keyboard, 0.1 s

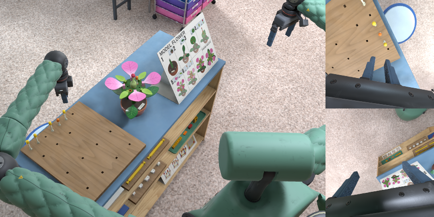R 536 863 1117, 0 100 0, -80 0 -60, 110. L -364 1102 952, -1 100 0, -20 0 98, 24. Camera 1293, 4 77 64, 100 -5 0

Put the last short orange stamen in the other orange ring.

L> a16 f17 s8 q4
